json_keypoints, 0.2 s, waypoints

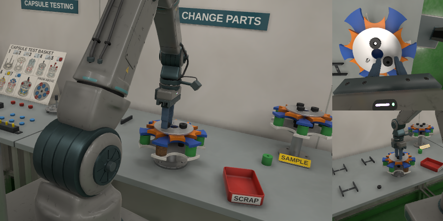R 532 104 151, 0 0 -100, -98 -21 0, 36. Base. Camera -242 -330 476, 83 47 -30, 52 -85 8
{"arm": {"points": [531.6, 103.9, 271.2, 558.9, 110.0, 151.2, 504.3, 98.5, 151.2]}, "base": [0.0, 0.0, 0.000]}

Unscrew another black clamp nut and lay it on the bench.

{"arm": {"points": [531.0, 104.1, 270.6, 557.5, 95.6, 150.6, 504.7, 113.4, 150.6]}}
